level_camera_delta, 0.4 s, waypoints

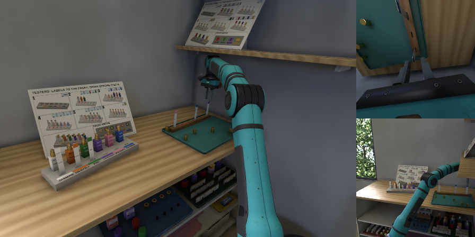R 216 334 1181, 0 100 0, -70 0 72, 28. Camera 488, 2 38 92, 100 -5 0

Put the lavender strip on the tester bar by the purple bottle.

R500554500500500500500
